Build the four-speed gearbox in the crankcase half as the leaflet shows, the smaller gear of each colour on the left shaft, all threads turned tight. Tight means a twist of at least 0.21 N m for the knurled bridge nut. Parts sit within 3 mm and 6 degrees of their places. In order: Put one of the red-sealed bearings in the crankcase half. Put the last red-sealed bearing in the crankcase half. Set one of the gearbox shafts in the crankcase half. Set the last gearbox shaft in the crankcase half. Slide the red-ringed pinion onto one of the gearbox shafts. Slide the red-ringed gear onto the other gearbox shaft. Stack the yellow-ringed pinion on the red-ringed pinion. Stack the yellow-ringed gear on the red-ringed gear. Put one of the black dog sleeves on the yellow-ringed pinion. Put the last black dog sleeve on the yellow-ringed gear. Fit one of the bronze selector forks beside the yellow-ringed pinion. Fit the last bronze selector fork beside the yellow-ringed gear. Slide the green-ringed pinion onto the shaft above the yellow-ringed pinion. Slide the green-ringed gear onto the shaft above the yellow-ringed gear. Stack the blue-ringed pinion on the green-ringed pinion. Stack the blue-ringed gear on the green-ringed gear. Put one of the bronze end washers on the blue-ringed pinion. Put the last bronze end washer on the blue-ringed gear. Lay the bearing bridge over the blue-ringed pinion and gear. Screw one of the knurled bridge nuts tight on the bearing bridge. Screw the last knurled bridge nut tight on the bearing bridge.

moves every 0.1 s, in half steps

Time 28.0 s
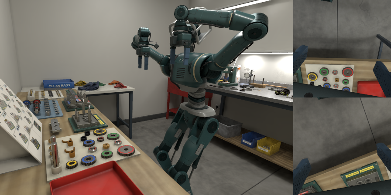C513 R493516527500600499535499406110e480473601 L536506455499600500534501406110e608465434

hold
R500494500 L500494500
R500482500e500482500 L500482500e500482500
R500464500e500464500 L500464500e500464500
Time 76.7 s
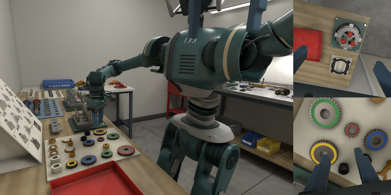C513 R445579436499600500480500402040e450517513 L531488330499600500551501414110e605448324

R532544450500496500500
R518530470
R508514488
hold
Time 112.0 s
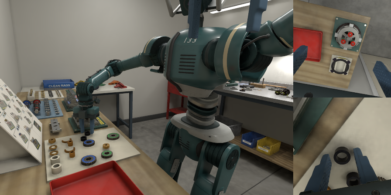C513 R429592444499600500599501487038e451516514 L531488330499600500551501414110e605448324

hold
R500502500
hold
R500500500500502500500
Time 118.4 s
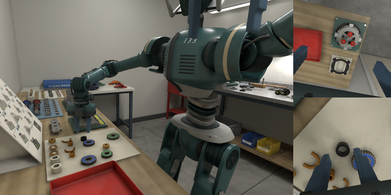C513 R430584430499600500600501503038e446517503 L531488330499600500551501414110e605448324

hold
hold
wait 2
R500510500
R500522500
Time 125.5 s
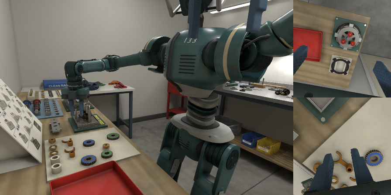C513 R420569437500600500600500502030e446510508 L531488330499600500551501414110e605448324

R525532400
R525530402
R527534402
R527534402
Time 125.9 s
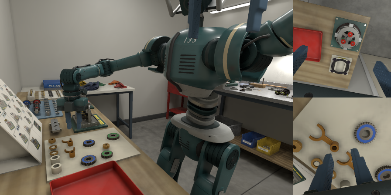C513 R426576416500600500600500502030e441516490 L531488330499600500551501414110e605448324

R525532408
R521528416
R515522438
R510516462
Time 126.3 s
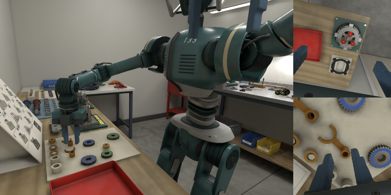C513 R430582398500600500600500502030e441521473 L531488330499600500551501414110e605448324

R504508482
R502502494
hold
hold
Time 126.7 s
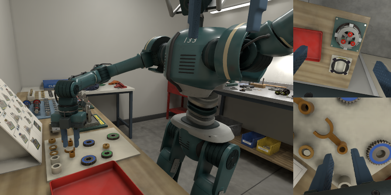C513 R431583396500600499600500502030e441521471 L531488330499600500551501414110e605448324

R500510500e498498498
R500524500
R500534500
R500536500
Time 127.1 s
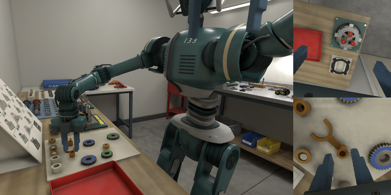C513 R431588396500600499600500502030e442522471 L531488330499600500551501414110e605448324

R500528500
R500518500500500502470
hold
R502502500500500500500
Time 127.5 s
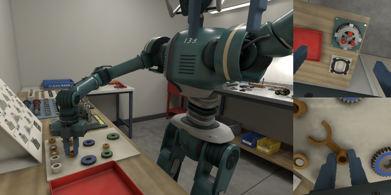C513 R431592396499600499600501502019e443524470 L531488330499600500551501414110e605448324

hold
R500500500
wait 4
R498488504500504500500
R496476514500510500500
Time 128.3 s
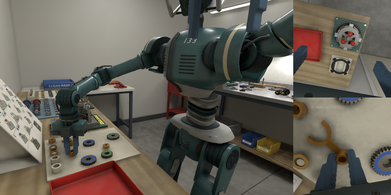C513 R431590397500600499600500500019e442524470 L531488330499600500551501414110e605448324

R488460536500522500500
R480452558500534500500
R475446576500544500500
R473446586500550498500
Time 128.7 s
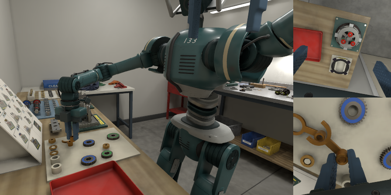C513 R427580410499600499596500474019e441520482 L531488330499600500551501414110e605448324

R471448590502554498500e505470582
R471452592502556500500e509466580
R469454592500558500500
R471456594500560500500
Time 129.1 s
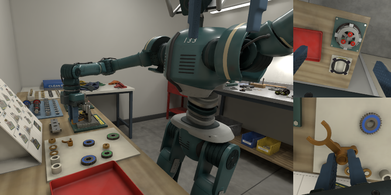C513 R420569430499600499577500436019e443514500 L531488330499600500551501414110e605448324

R471458596502560500500
R469460596502560500500
R469462596500558498500
R469466598500556500500
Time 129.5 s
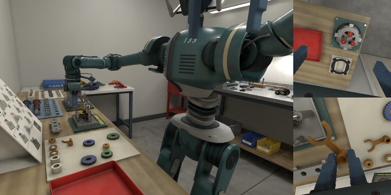C513 R414561451500600500543500410019e449508515 L531488330499600500551501414110e605448324

R467472598500554500500
R467478596500552500500
R471494584500544500500
R477508566502532500500
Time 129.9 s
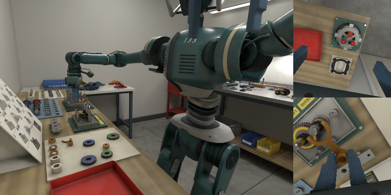C513 R407558470500600500509500400019e457503526 L531488330499600500551501414110e605448324

R486518542502522500500
R494522520500514500500
R498516506500506500500
hold
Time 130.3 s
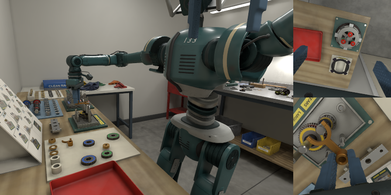C513 R406561474500600500500500400019e459503528 L531488330499600500551501414110e605448324

hold
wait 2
R500512500
R502526500500498502500
R502540500
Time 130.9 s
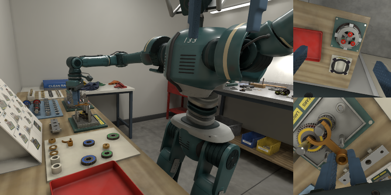C513 R406564474499600500501500400019e459504528 L531488330499600500551501414110e605448324

R500544500
R500538500
R500528502
R500520500
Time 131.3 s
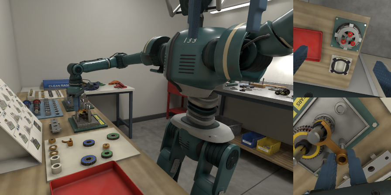C513 R406572474499600500501500400019e459505528 L531488330499600500551501414110e605448324

R500516500
hold
hold
hold
hold
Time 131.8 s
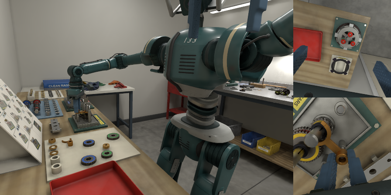C513 R406574474499600500501500400019e458506527 L531488330499600500551501414110e605448324

R500500500
R500504500
R500508500
R500510500
R500510500
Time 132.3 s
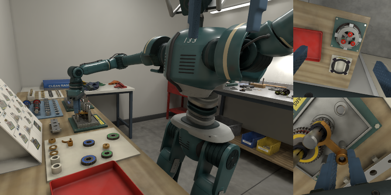C513 R406575474499600500501500400019e458506527 L531488330499600500551501414110e605448324

R500510500
R500510500
R500510500
R500508500
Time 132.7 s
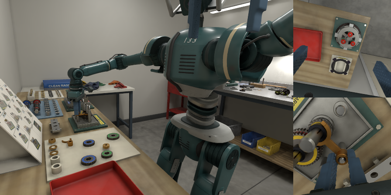C513 R406578474499600500501500400019e458507527 L531488330499600500551501414110e605448324

R500504500
R500502500500502500500
R500500500
hold
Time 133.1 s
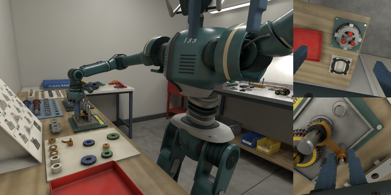C513 R406578474499600500500500400019e458507527 L531488330499600500551501414110e605448324

R500498500500500500510
R500498500500500500506
hold
hold
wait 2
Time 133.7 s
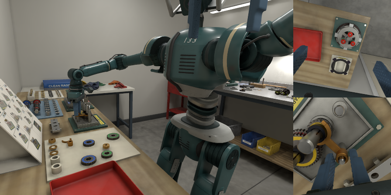C513 R406578474499600500500500400025e458507527 L531488330499600500551501414110e605448324

R500488500500500500505
R500472498500498500500
R502454492500488500500
R506446480500478500500e494482498
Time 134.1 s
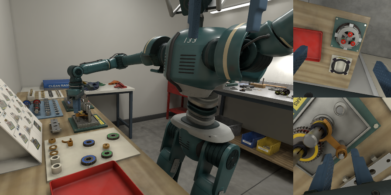C513 R406573474499600500504500400030e458506527 L531488330499600500551501414110e605448324

R512454458500470500500e486492486
R516470442502468500500e480504476
R517490430502466498500
R517504428500464498500
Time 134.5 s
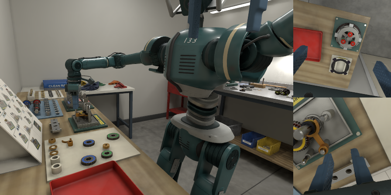C513 R409566462499600501526501404030e454506523 L531488330499600500551501414110e605448324

R517514428500462500500
R517518432500464500500
R517520432500464500500
R517524434500464500500
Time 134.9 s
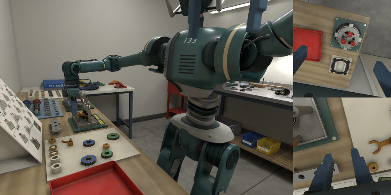C513 R413569447499600500552501414030e449510513 L531488330499600500551501414110e605448324

R517526434500462500500
R517528432498462498500
R515530432498464500500
R515532432500464500500
